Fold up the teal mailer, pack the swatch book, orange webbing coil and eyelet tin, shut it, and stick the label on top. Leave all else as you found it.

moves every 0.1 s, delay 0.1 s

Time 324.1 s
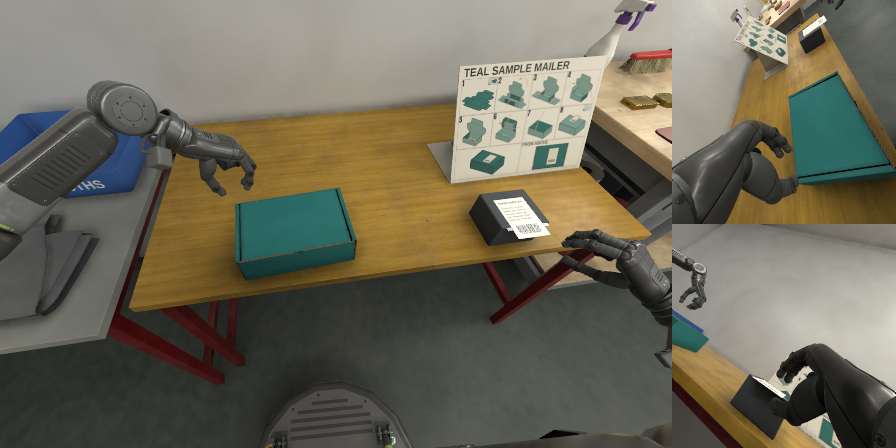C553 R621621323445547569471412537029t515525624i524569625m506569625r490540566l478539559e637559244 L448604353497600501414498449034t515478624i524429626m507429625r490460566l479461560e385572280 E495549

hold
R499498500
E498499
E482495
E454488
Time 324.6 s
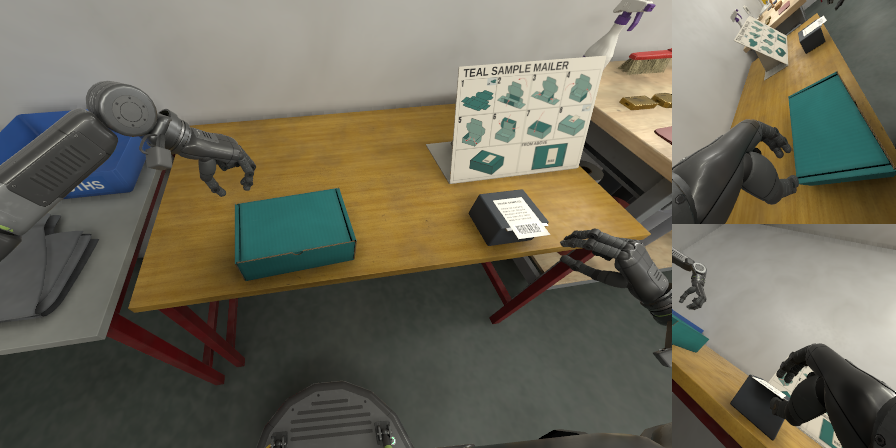C553 R619621325444547568470412537029t515525624i524569625m506569625r490540566l478539559e637559247 L446605352497600501415498447034t515478624i524429626m507429625r490460566l479461560e385573277 E494548

E420479
E392472
E376468
E377468
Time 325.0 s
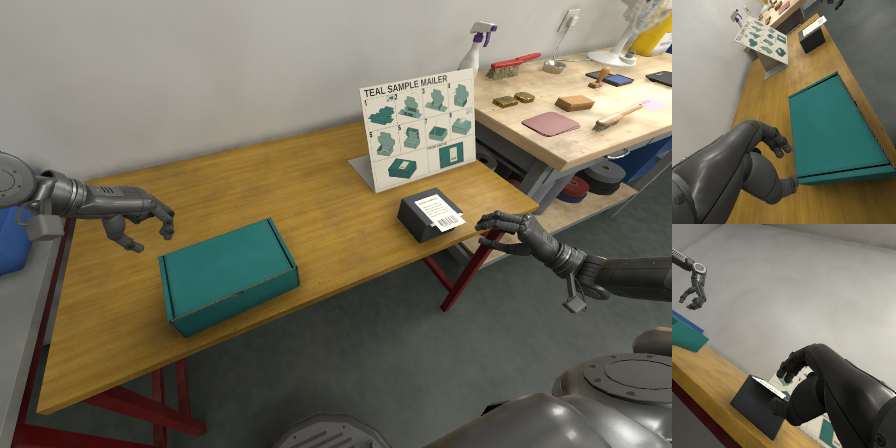C546 R572624363422547541458412522029t515525624i524569625m506569625r490540566l478539559e619561298 L402607319497600500443498418034t515478624i524429626m507429625r490460566l479461560e375575226 E471542

E394473
E426481
hold
hold
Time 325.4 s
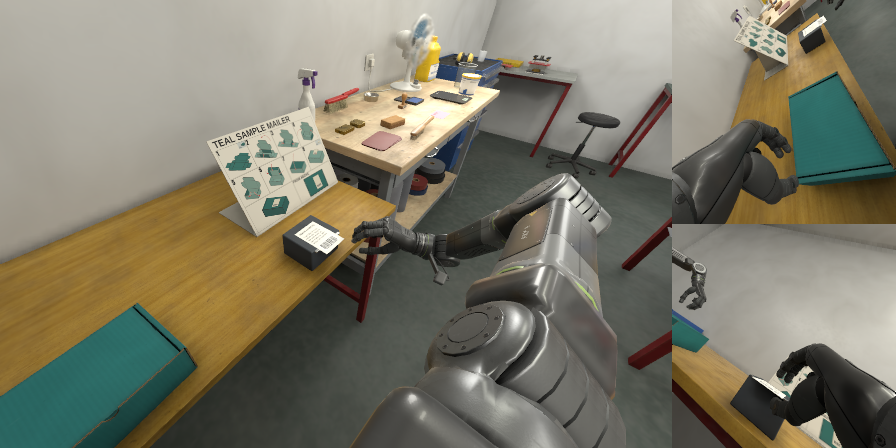C540 R517626379412547509453412505029t515525624i524569625m506569625r490540566l478539559e584564336 L375609275498600499478498403034t515478624i524429626m507429625r490460566l479461560e384577179 E449537

hold
hold
hold
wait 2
R488503501
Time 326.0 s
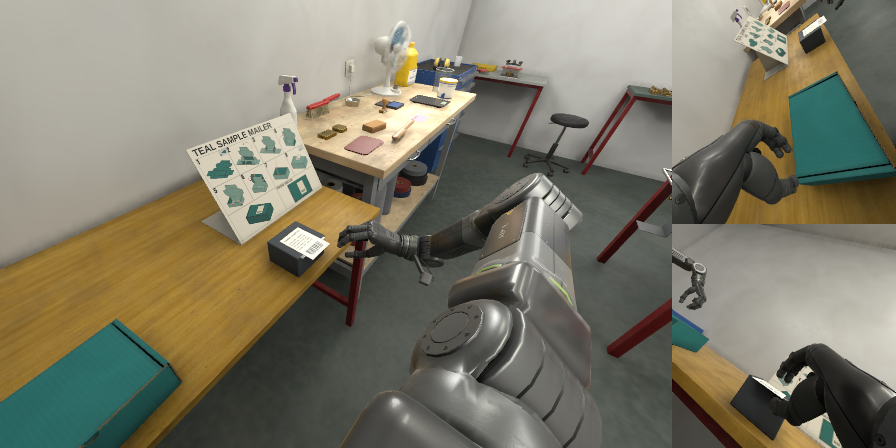C539 R514626379412547507453412504029t515525624i524569625m506569625r490540566l478539559e582564337 L375610272498600499479498402034t515478624i524429626m507429625r490460566l479461560e385578177 E448537

R477507503500499500500
R474508503
R478505502
R482503501
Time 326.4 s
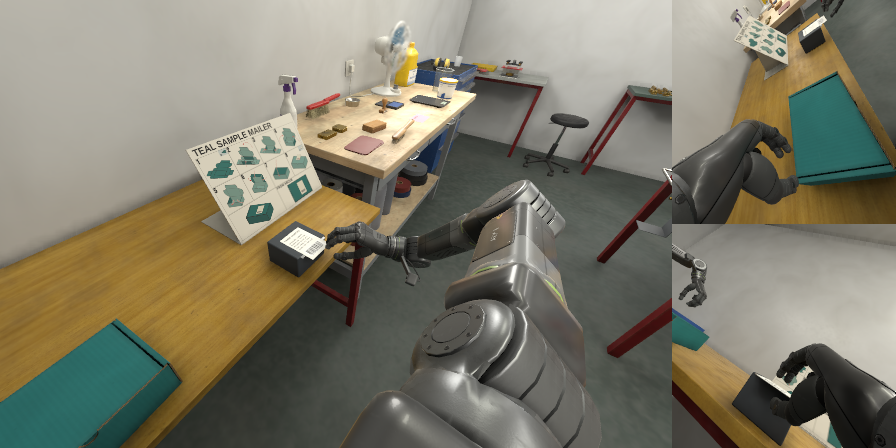C539 R503630381412547506453412504029t515525624i524569625m506569625r490540566l478539559e579569339 L375610272498600499479498402034t515478624i524429626m507429625r490460566l479461560e386578177 E448537

R484503500
R485503500
R485502500
hold
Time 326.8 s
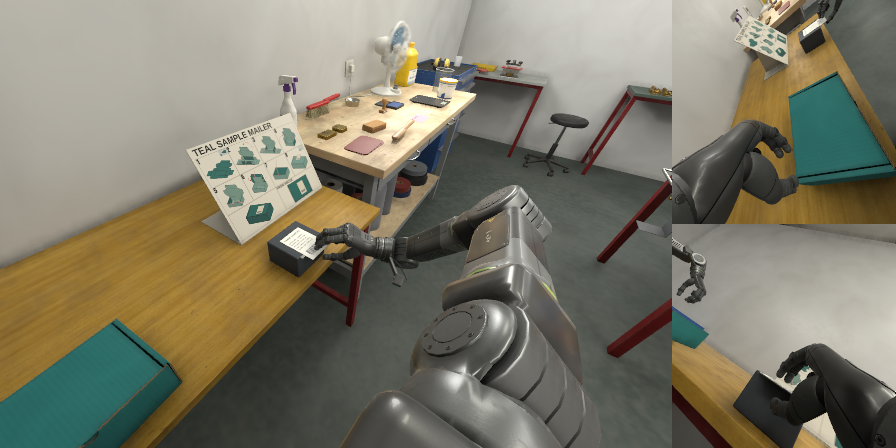C539 R497631381412547506453412504029t515525624i524569625m506569625r490540566l478539559e576572340 L375610272498600499480498402034t515478624i524429626m507429625r490460566l479461560e385578177 E448537

R497499499
hold
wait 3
Rt500506500i500495500m500495500
hold
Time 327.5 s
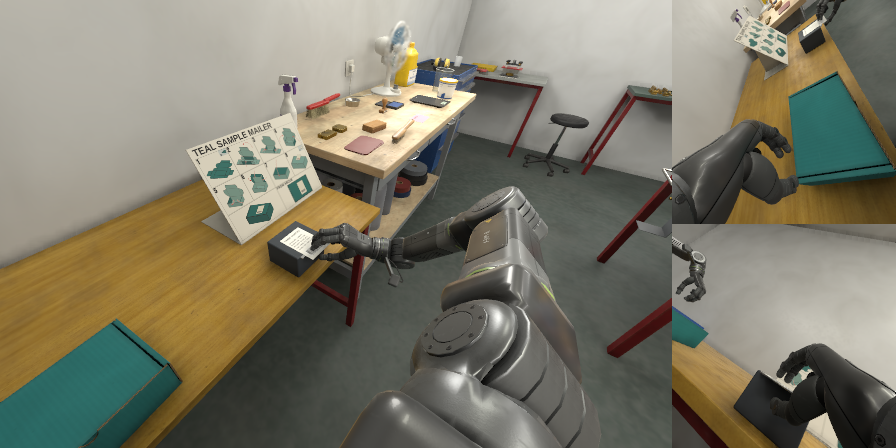C539 R496631381412547506453412504027t515526624i524568625m506568625r490540566l478539559e576572340 L375610273498600499479498402034t515478624i524429626m507429625r490460566l479461560e386578177 E448537

Rt500505500i500495500m500495500
Rt500504500i500495500m500495500
Rt500504500i500495500m500495500
Rt500504500i500494500m500495500
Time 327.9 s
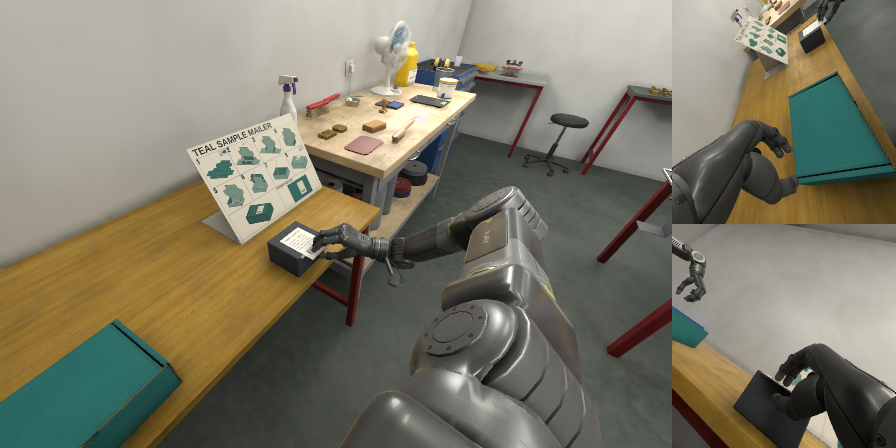C539 R497631381412547506453412504013t515533624i524561626m506561626r490540566l478539559e576572340 L375610273498600499479498402034t515478624i524429626m507429625r490460566l479461560e385578177 E448537

Rt500504500i500499500m500500499
Rt500505500m500501500
Rt500505500m500501500
Rt500505500
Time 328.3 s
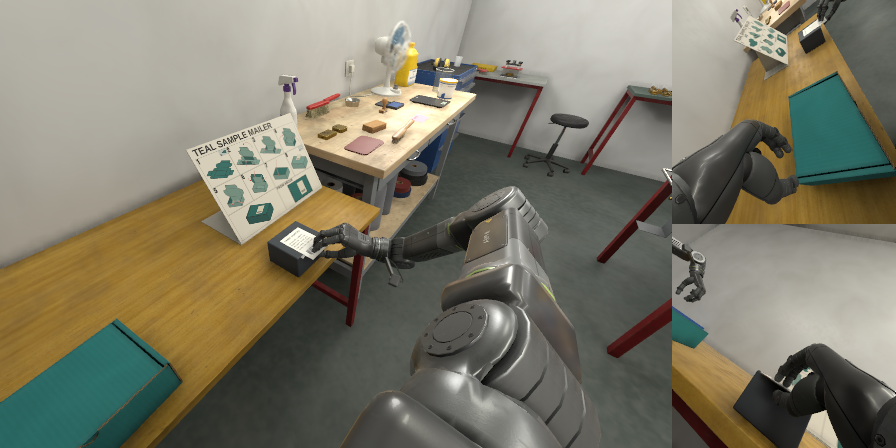C539 R497631381412547506453412504009t515538625i524561626m506562626r490540566l478539559e576572340 L375610273498600499480498402034t515478624i524429626m507429625r490460566l479461560e386578177 E448537

Rt500505500
Rt500502499i499497499m500498499
Rt500505497i499494498m500496498r500500498l500500499
Rr500500497l501500498
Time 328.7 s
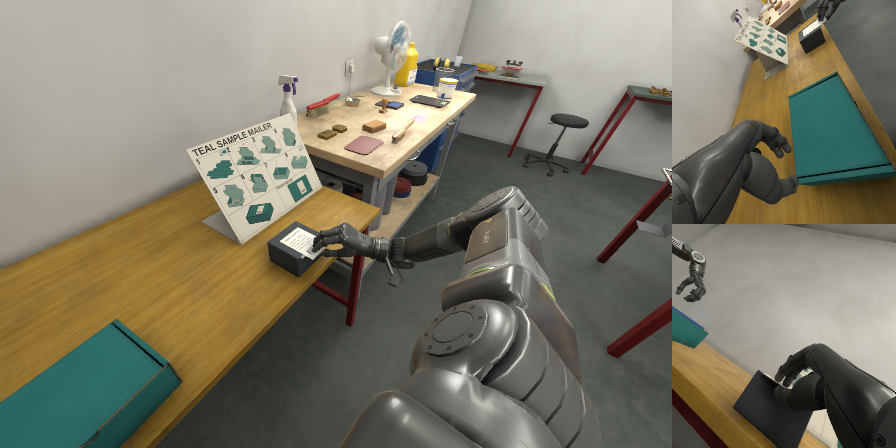C539 R497631381412547506453412504003t516543623i524560626m506561625r490540566l478539559e576572341 L375610273498600499479498402034t515478624i524429626m507429625r490460566l479461560e386578177 E448537

Rt500504499m500496499r500500497l501500497
Rt500504499i499495499r500500497
Rt500506499i499494499m500496499r500500497l500500498
Rt501507497m499495498l500501498
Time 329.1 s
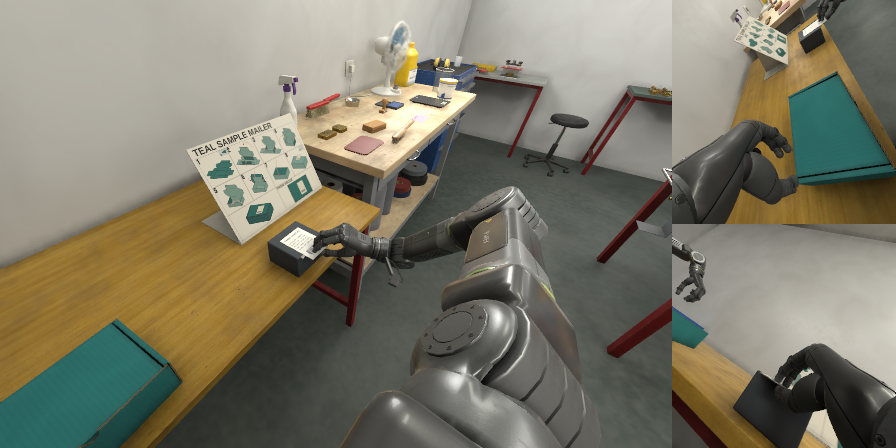C539 R497631381412547506453412504001t516543623i524559626m507560625r490540561l479539556e576572341 L375610273498600499479498402034t515478624i524429626m507429625r490460566l479461560e385578177 E448537

Rt501508497i499494498m499494498r500501498l500501498
Rt501509496i499493497r500501498l500501498
Rt501509496i499492497m500494497r500501498l500501498
Rr499501498l500501498
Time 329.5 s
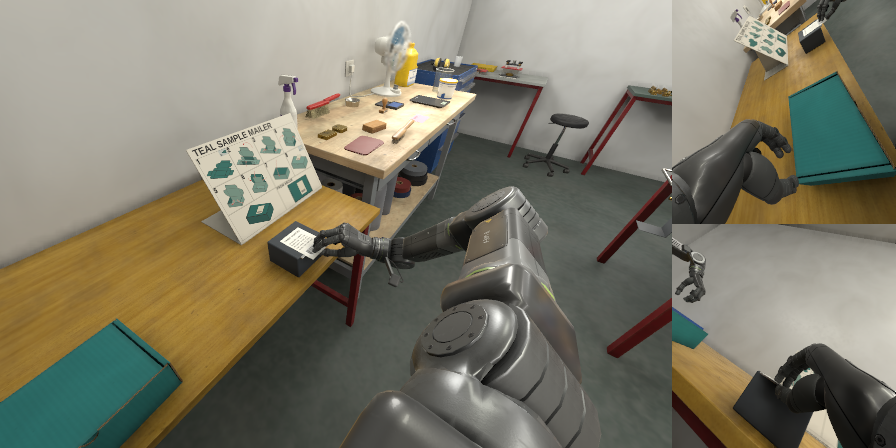C539 R497631381412547506453412504000t516545623i524559625m506560625r491541559l479541553e576572341 L375610273498600499479498402034t515478624i524429626m507429625r490460566l479461560e386578177 E448537

Rr499501498l500501498
Rr500501498
R501497499r500501498
R502493499
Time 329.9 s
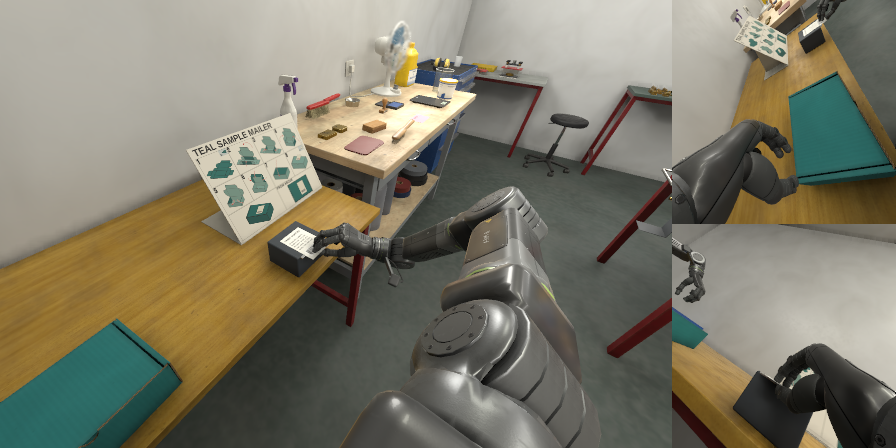C539 R497631381412547506453412504000t516545622i524559625m506559624r490542557l478542552e576572340 L375610273498600499479498402034t515478624i524429626m507429625r490460566l479461560e386578177 E448537

R503487499
R505481499t501509497m500497499r500501499l500500499
R507475498t501508497i499495498m500497499
R509470498
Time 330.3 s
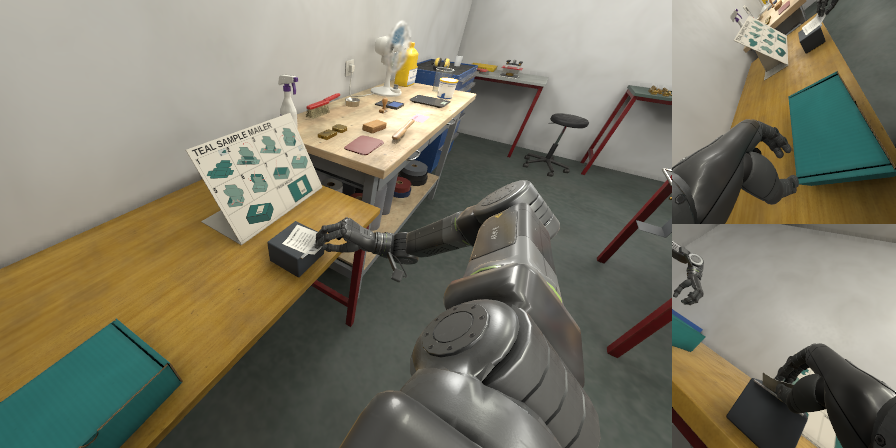C539 R498624381412547506453412504000t516546622i524556625m506558624r490543556l478542551e580566339 L375610273498600499479498402034t515478624i524429626m507429625r490460566l479461560e385578177 E448537

R510468498
R511466498m499496498
R511466498
R511467499
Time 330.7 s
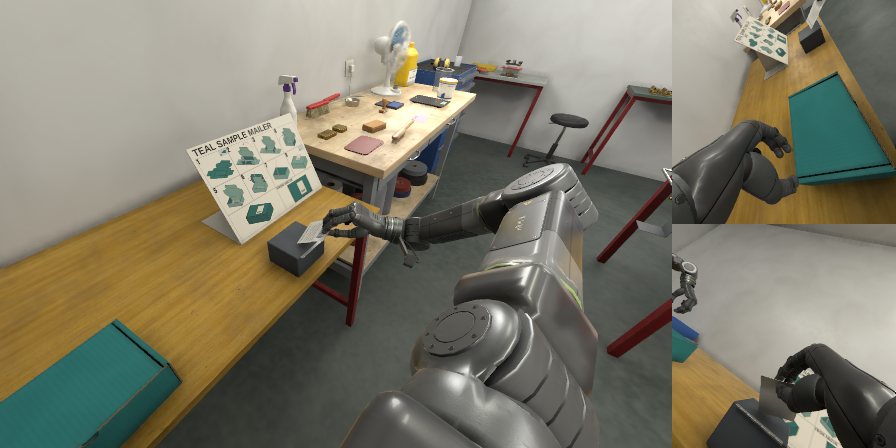C539 R503610381412547506453412504000t516546622i524557625m506558624r490543555l478542550e586556335 L375610272498600499480498402034t515478624i524429626m507429625r490460566l479461560e385578177 E448537

R508475499
R503487499
hold
hold
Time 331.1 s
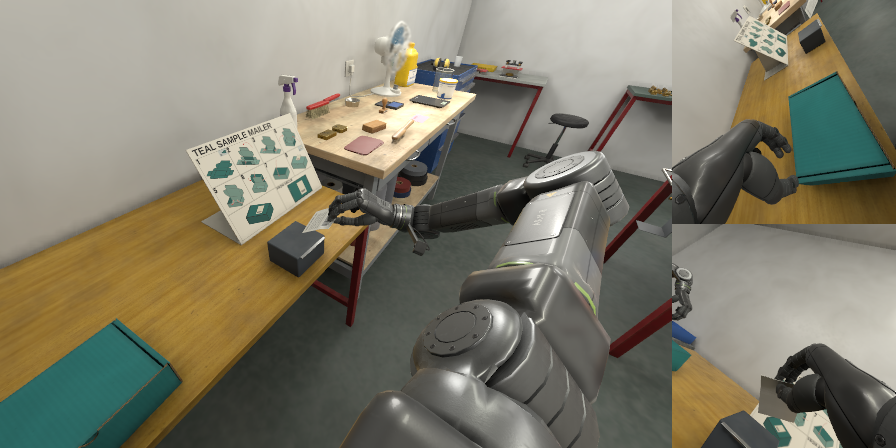C539 R505604381412547506453412504000t516546622i524557625m506558624r490543555l478542550e588552332 L374610273498600499480498402034t515478624i524429626m507429625r490460566l479461560e385578177 E448537

hold
E507501
E527504
E558508
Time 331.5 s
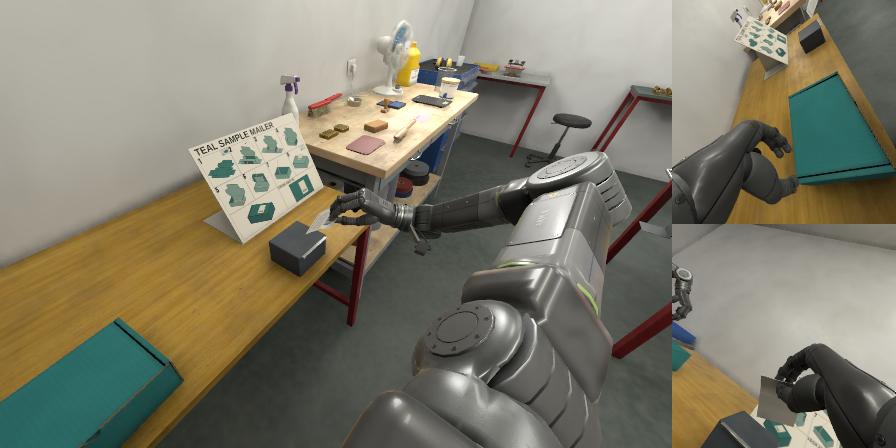C540 R510604380412547509453412505000t516546622i524557625m506558624r490543555l478542550e592552329 L376609277498600499476498403034t515478624i524429626m507429625r490460566l479461560e384577181 E450537

R500499499 E591512
E619516
E639519
E647521
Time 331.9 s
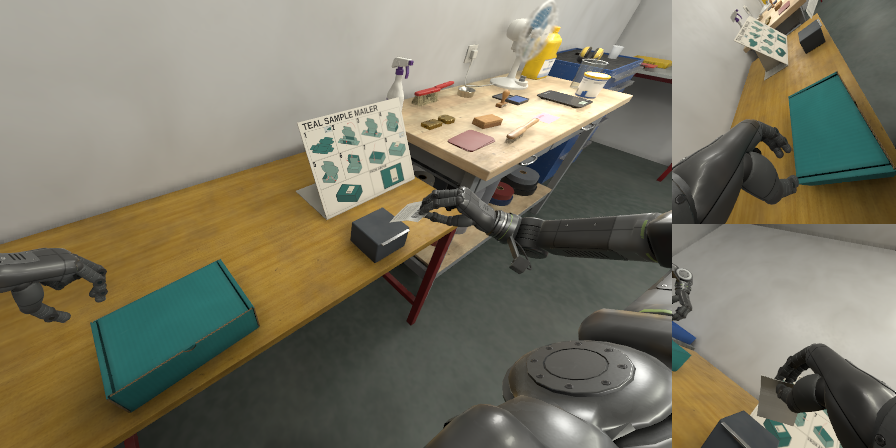C544 R578602360425547547460412526000t516546622i524557625m506558624r490543555l478542550e628550279 L411608328497600500435498424034t515478624i524429626m507429625r490460566l479461560e375576238 E477540

E645520
E633518
E609515
E576511
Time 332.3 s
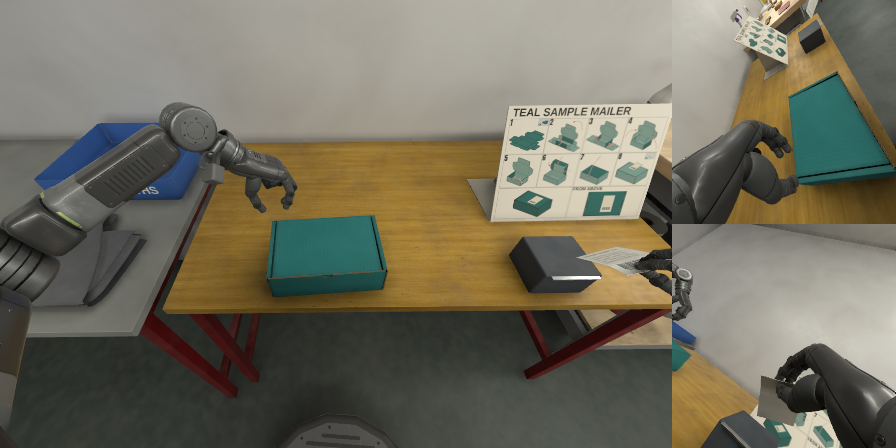C550 R642600289468547582484412544000t516546622i524557625m506558624r490543555l478542550e633548193 L489606362498600501403498477034t515478624i524429626m507429625r490460566l479461560e407574312 E513545

hold
hold
hold
hold
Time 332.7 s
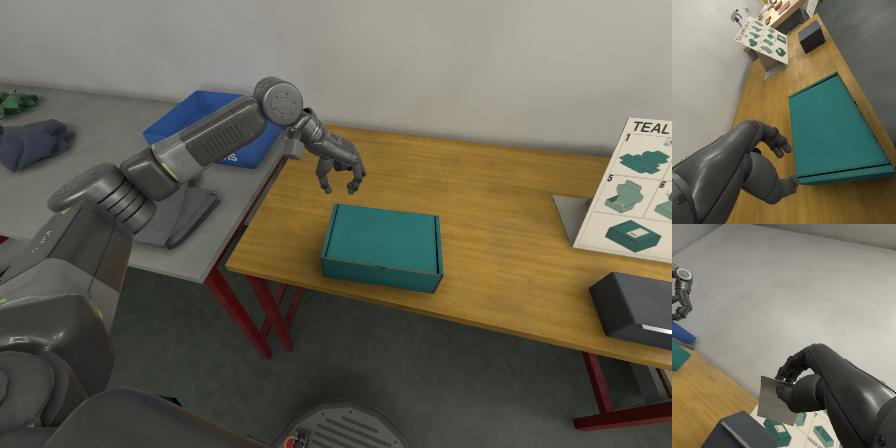C550 R647600275477547585488412546000t516546622i524557625m506558624r490543555l478542550e629548181 L502605363498600502401498487034t515478624i524429626m507429625r490460566l479461560e415573321 E519546

hold
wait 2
R480499510500500501500
R461499519500500502500
R453498523500500502500
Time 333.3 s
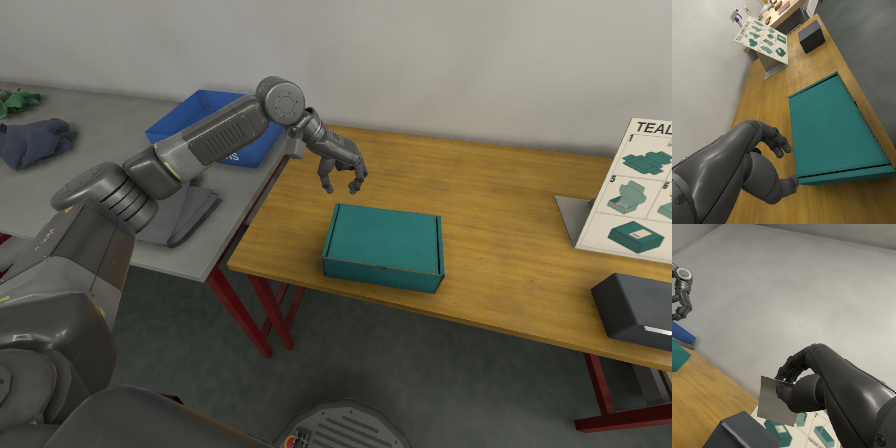C550 R642600278476547585489412545000t515546622i524557625m506558624r490543555l478542550e629547180 L502605363498600502401498487034t515478624i524429626m507429625r490460566l479461560e415573321 E519546

R453498523500500502500
R453499523500500503500
R454499522500500503500
R454499522500500503500
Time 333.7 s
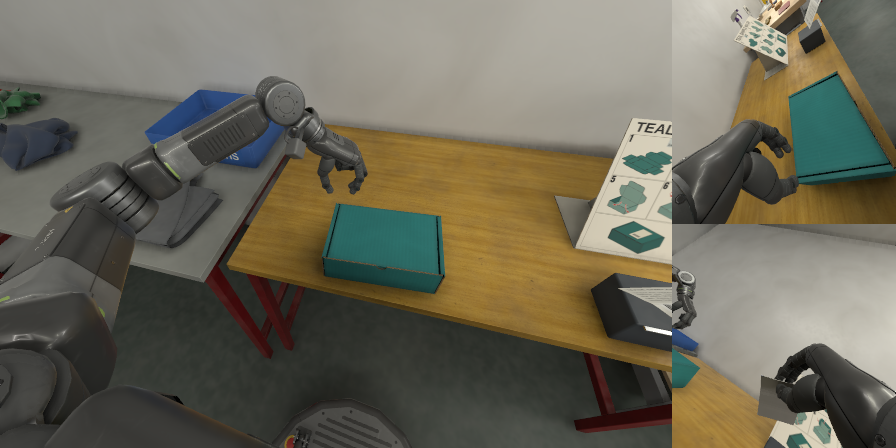C550 R619600289474546585493411546000t515546622i524557625m506558624r490543555l478542550e630549182 L502605363498600502401498487034t515478624i524429626m507429625r490460566l479461560e416573321 E519546

R454499522500500502500
R454499522500500502500
R454499522500500503500
R454499523500500503500
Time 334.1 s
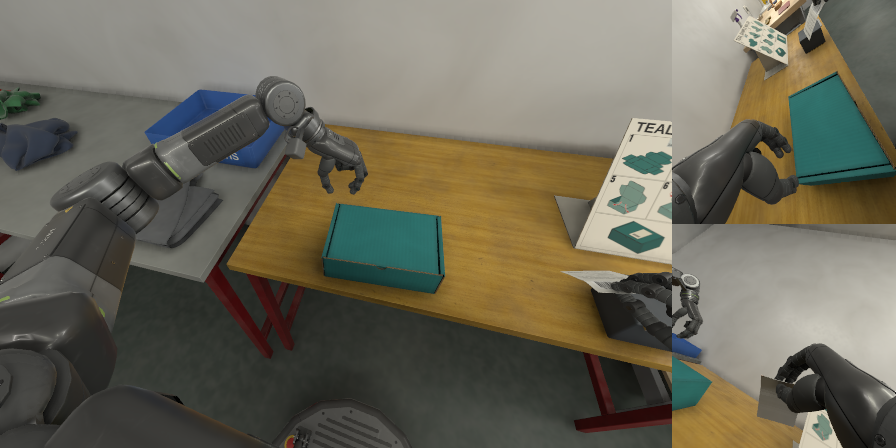C550 R600600299473545585497411546000t515546622i524557625m506558624r490543555l478542550e632556187 L502605363498600502401498487034t515478624i524429626m507429625r490460566l479461560e416573321 E519546

R454499523500500502500
R455499522500500502500
R454499522500500503500
R454499522
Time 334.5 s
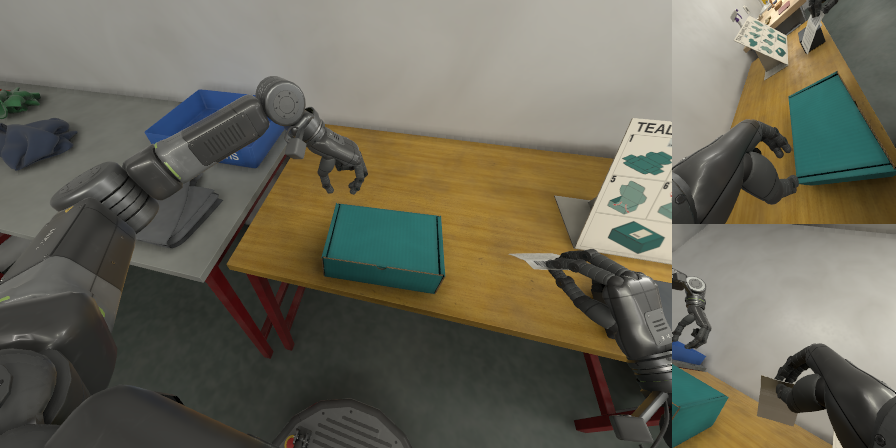C550 R580600309471544585500411546000t515546622i524557625m506558624r490543555l478542550e633569199 L502605363498600502401498487034t515478624i524429626m507429625r490460566l479461560e416573321 E519546

R454499522500500502500e496532537
R454499522500500503500e493531540
R454499522t500507498i499494498m500496499e489532542
R454499522500500502500e485532543
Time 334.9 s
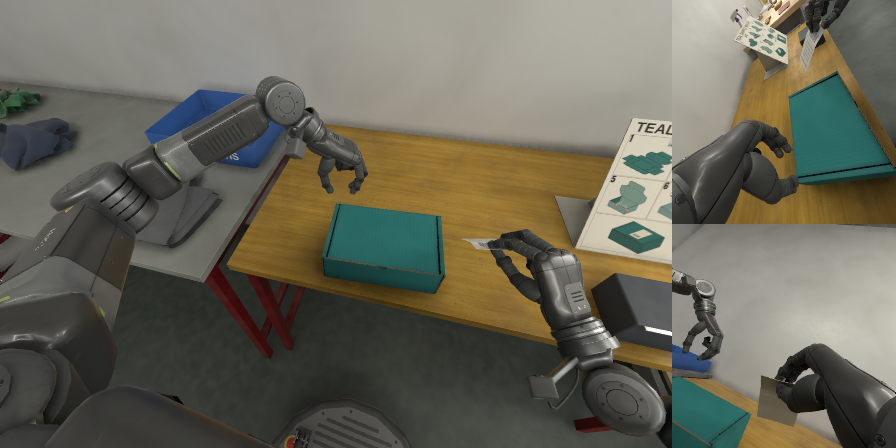C550 R563600318469543585504411546000t515546622i524557625m506558624r490543555l478542550e630583216 L502606363498600502401498487034t515478624i524429626m507429625r490460566l479461560e416573321 E519546

R454499522500500503500e481531544
R455499522e477528544
R455499521500500502500t501508497i498493498m500495498e473525543
R455499521500500503500e470523541
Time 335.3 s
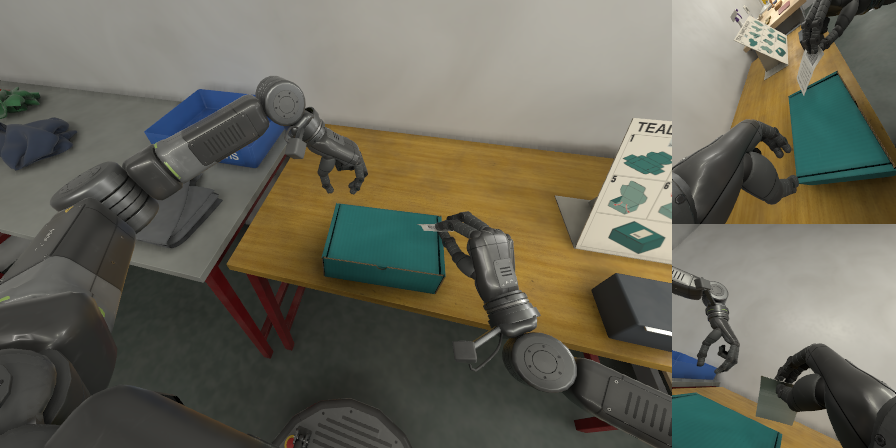C550 R543600328467542585506411546000t515546623i524556625m506558625r490543555l478542550e621595234 L502605363498600502401498487034t515478624i524429626m507429625r490460566l479461560e416573320 E519546

R457501519500500503500e468521537
R473514511e477518520
R491526503e488514501
R501529498e494512493
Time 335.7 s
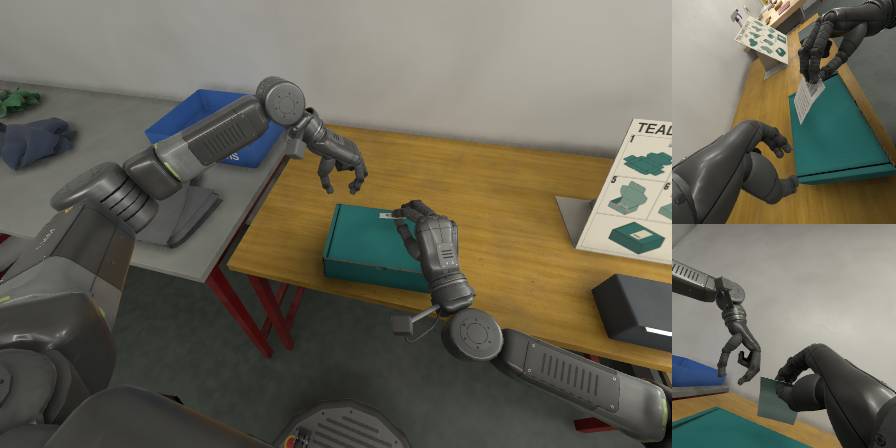C550 R529604335466541585509412546000t515546623i523556625m506557625r490543555l478542550e611603243 L502606362498600501401498487034t515478624i524429626m507429625r490460566l479461560e416573320 E519546

R501525495e495509493
R500521494
R499517494
R499514494
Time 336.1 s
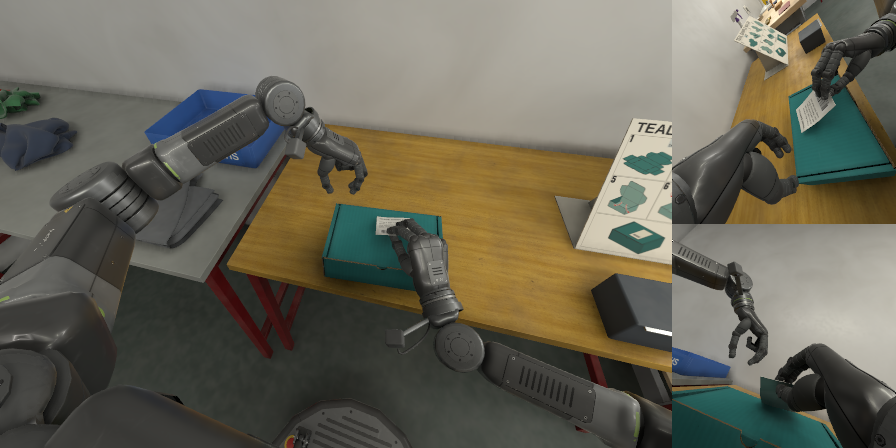C550 R529615333466541585509412546000t515546623i523556625m506557625r490543555l478542550e609607241 L502606363498600502401498487034t515478624i524429626m507429625r490460566l479461560e416573320 E519546

R500511495
R500506497
hold
R500499499
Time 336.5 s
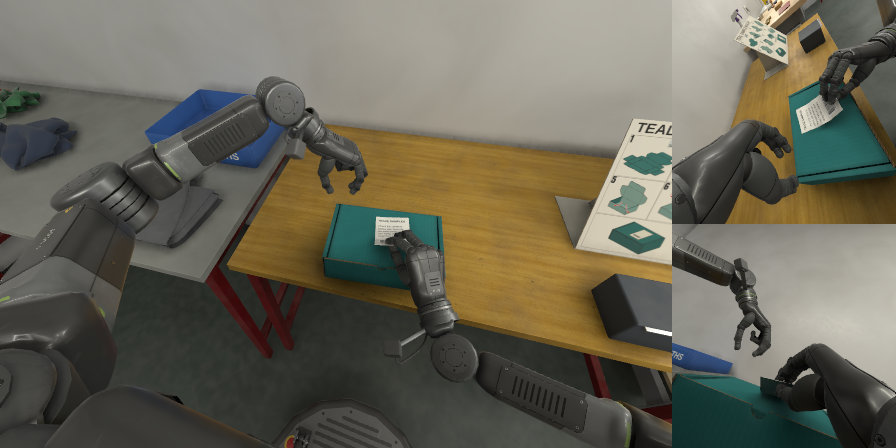C550 R528619332466541585509412546000t515546623i523556625m506557625r490543555l478542550e609608240 L502606363498600502401498487034t515478624i524429626m507429625r490460566l479461560e416573320 E519546

hold
hold
hold
R501499498
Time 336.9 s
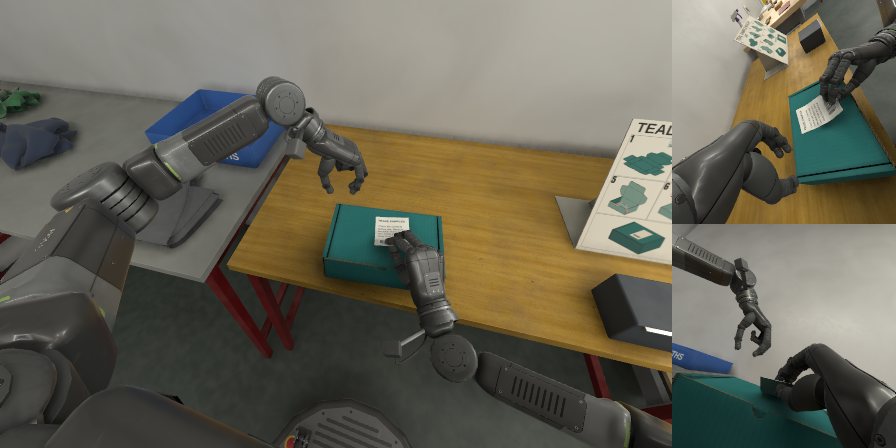C550 R528619332466541585509412546000t515546623i523556625m506557625r490543555l478542550e609608240 L502606363498600502401498487034t515478624i524429626m507429625r490460566l479461560e416573320 E519546

R502499498
hold
hold
hold
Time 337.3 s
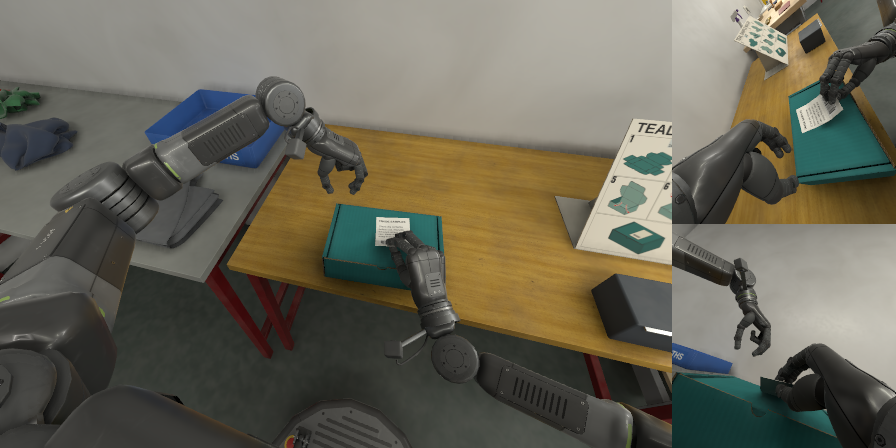C550 R529619332466541585509412546000t515546623i523556625m506557625r490543555l478542550e609608239 L502606363498600502401498487034t515478624i524429626m507429625r490460566l479461560e416573320 E519546

R498498499500503500500 L518501491
R496498499500506500500 L535504484
R496499499500507500500 L542505481501501500500
R497499499500506500500 L542505481
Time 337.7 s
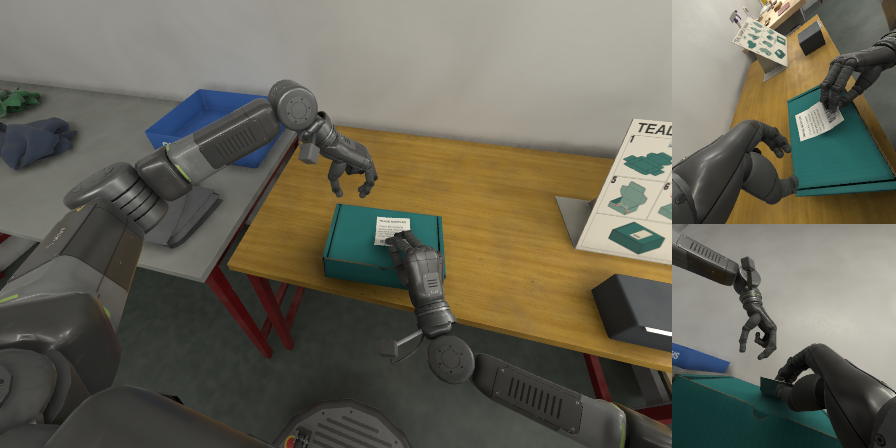C550 R528619332471541586512412546000t515546623i523556625m506557625r490543555l478542550e606611240 L512607359498600501401498487034t515478624i524429626m507429625r490460566l479461560e423575323 E519546

R498499499501504500500 L541505480
L538507481
L528515483
L516524485
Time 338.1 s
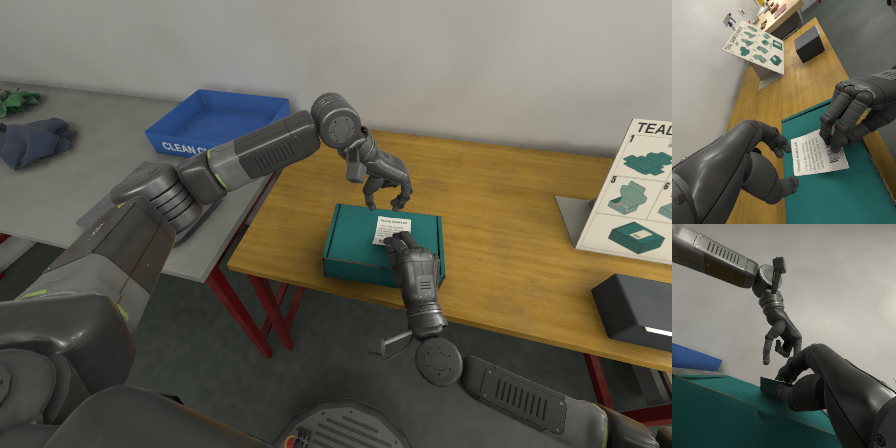C550 R527619332475541588514412545000t515546623i523556625m506557625r490543555l478542550e604612240 L529610351498600502401498488034t515478624i524429626m507429625r490460566l479461560e434578325 E519546

L506525488500501500500
L501521491e498508497
L499517494500500500500
L498512496
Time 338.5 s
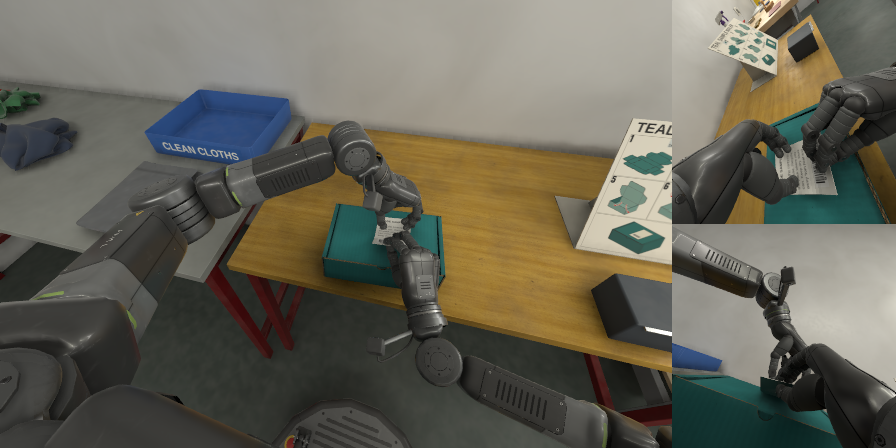C550 R527619332475541588514412545000t515546623i523556625m506557625r490543555l478542550e604612240 L531621346498600502401498489034t515478624i524429626m507429625r490460566l479461560e434582323 E519546

Rt501510496 L498508497
R499498499500500500500
R499497499 Li500499500
Lt500499501
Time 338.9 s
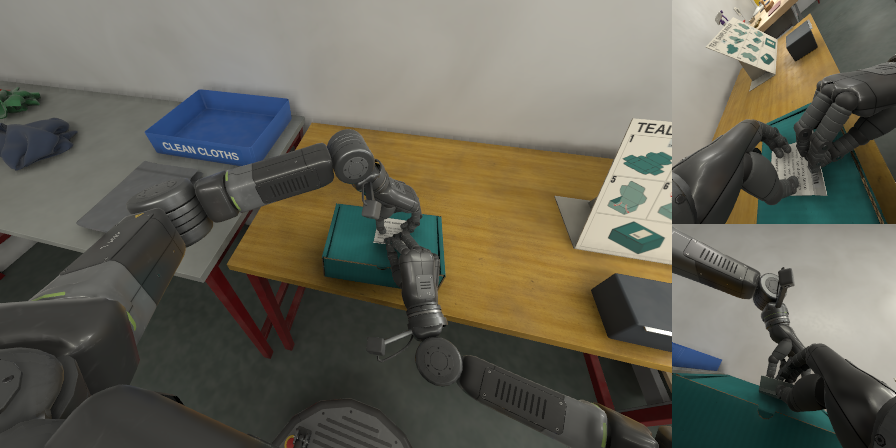C550 R527619332475541588514412545000t515545623i523556625m506556624r490543555l478542550e604612240 L531622346499600502401499488034t515479624i524430625m507429625r490460566l479461560e434583323 E519546

Rt501508497i500495498m500498499 Li500498500
Rt500503499i500498499m500499500 L499506499
Rt500499500i500501500m500501500 Lt500499500
Ri499502500m500502500
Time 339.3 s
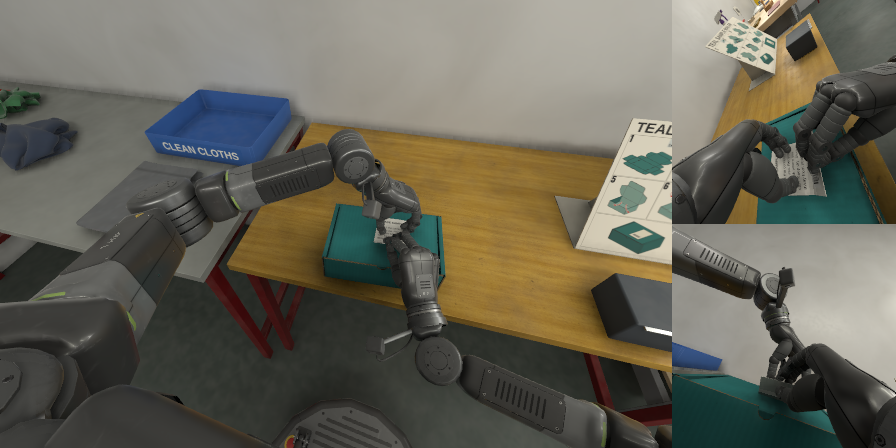C550 R527619332475541588514412545000t514542624i523556625m506555624r490543555l478542550e604612240 L532622346498600502401498488034t515478625i524429625m507429625r490460566l479461560e434583323 E519546

Rt501500499i500503500m500503500 Li500498501
Rt502501499i500503500m500503500 Lt500498500
Rt502496499i500506500m500506500r500499501l500499501 Lm499499501
Rt503492500m500506501r500499502l501497503 Li500497501
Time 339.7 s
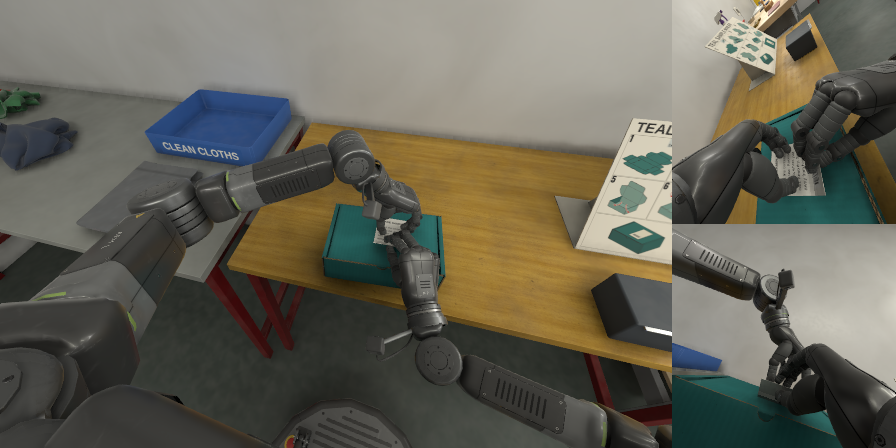C550 R527619332475541588514412545006t513538624i523560625m506559624r490543555l478542551e604612240 L532622346499600502401499488033t515478625i524430625m507429625r490460566l479461560e434583323 E519546

Rt503491500i501502500m500503501r500499505l500499504 Lm500498501
Rt503493500r500499504l501499503
Rt503495500r500499506l501500505 Lt501499499
R500500500t503497500r500499505 Li500496501
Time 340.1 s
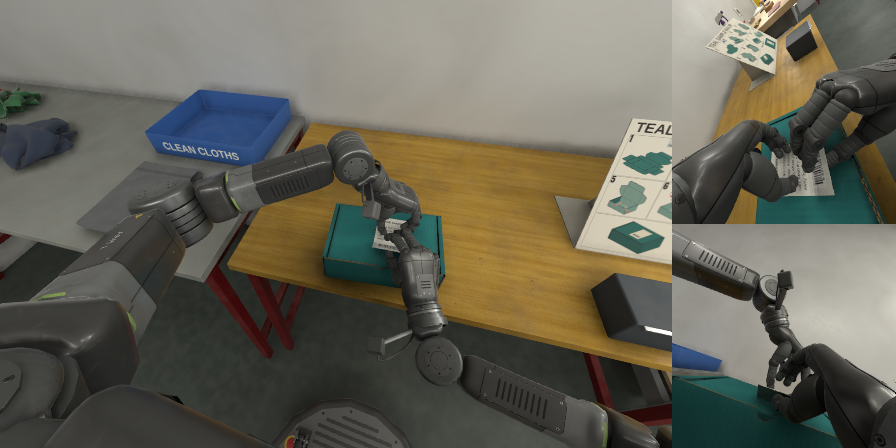C550 R527619332475541588514412545020t514528624i524563625m506563625r490541561l479539556e604612241 L532622346499600502401499488032t515477625i523430625m506429625r490460566l479461560e434583323 E519546

Rt503499500r500499505l500500503 Lt500501500
Rr500500502l500500502
Rr500500501
Rt503500501 Li501495501m500497501
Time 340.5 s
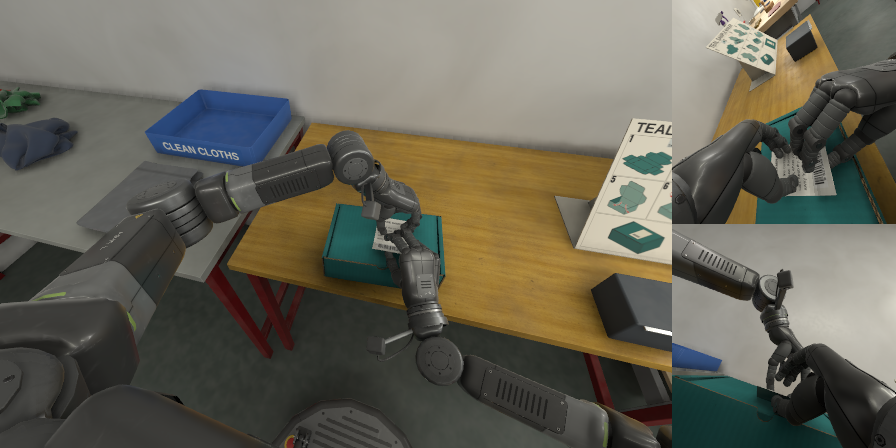C550 R527619332475541588514412545020t515528624i524563625m506563625r490540566l479539559e604612241 L532622346499600502401500488033t515478625i523430625m506429625r490460566l479461560e434583323 E519546

hold
Rt502501501
R500499499t502501501
R501499495
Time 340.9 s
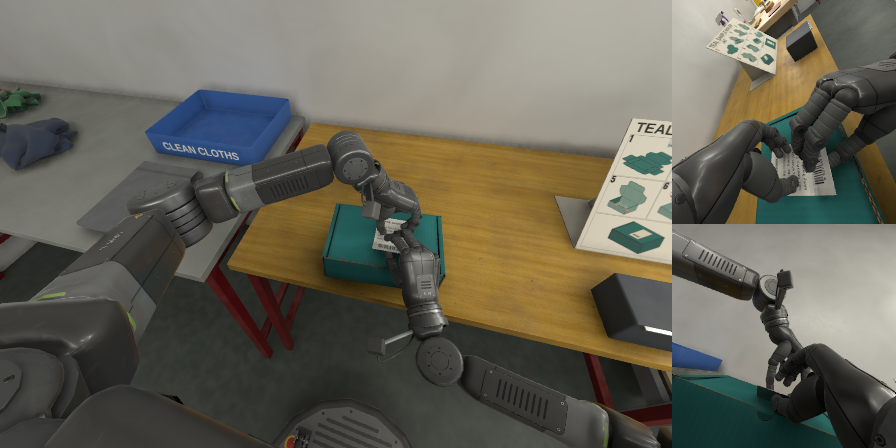C550 R527619332475541588514412545019t517529625i524563625m506563625r490540566l479539559e604612240 L532622346499600502401500488033t515478625i524430625m506429625r490460566l479461560e434583323 E519546

R504499491t499501500 Li501494501
R505499488 Lm501498501
R505499487t498501499
R506497482
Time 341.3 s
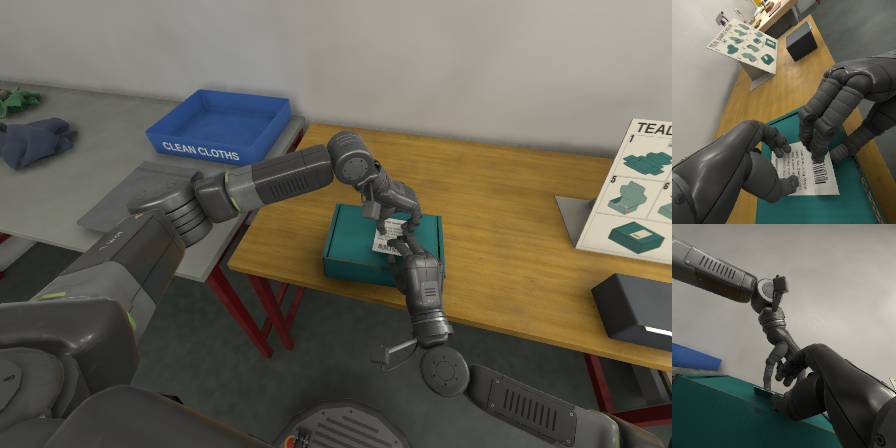C550 R529619327475541588514412545018t516530625i524563625m506563625r490540566l479539559e606612237 L532622346499600502401500488034t515478625i524429625m507429625r490460566l479461560e434583323 E519546

R509495476e513494485
R512489468e517490480
R513482463e520488475 L499504499m500498501
R514479461e520487473 L499499499
